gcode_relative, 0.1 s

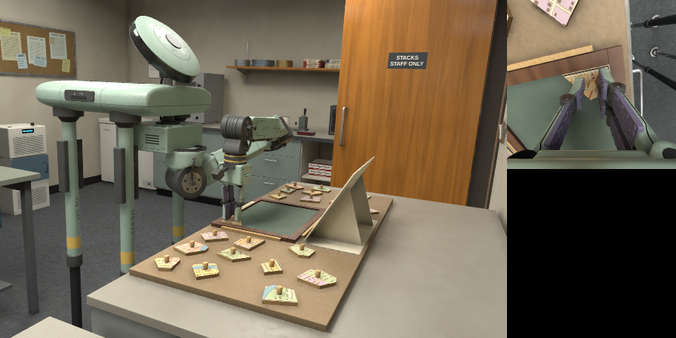R 458 -106 49, 0 0 -100, -97 24 0, 19. Base. Camera 950 -1096 403, -40 90 -20, 91 41 4

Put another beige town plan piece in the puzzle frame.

G91 G1 X0.0 Y0.5 Z6.0 A0.1 B-0.1 C0.1 S19.3
